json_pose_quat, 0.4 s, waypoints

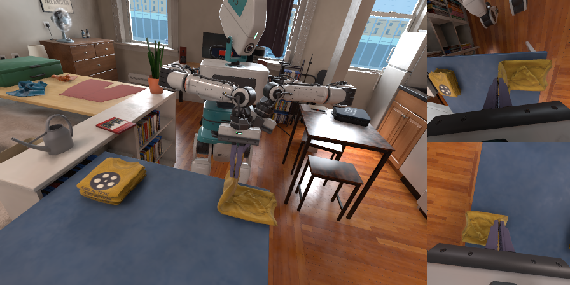R 565 11 991, 20 2 -98, -16 -99 -5, 5. L 418 43 991, 15 -33 -93, 16 94 -31, 4. Base. Camera 1131 -75 1442, -86 1 -51, -4 100 9
{"right": {"position": [0.565, 0.011, 0.991], "rotation": [0.016, -0.992, 0.084, -0.098], "gripper": 0.005}, "left": {"position": [0.418, 0.043, 0.991], "rotation": [0.089, 0.067, 0.980, -0.164], "gripper": 0.004}, "base": [0.000, 0.000, 0.000]}

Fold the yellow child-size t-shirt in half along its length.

{"right": {"position": [0.564, -0.028, 0.992], "rotation": [0.015, -0.988, 0.120, -0.099], "gripper": 0.003}, "left": {"position": [0.420, 0.014, 0.992], "rotation": [0.083, 0.100, 0.977, -0.166]}, "base": [0.000, 0.000, 0.070]}
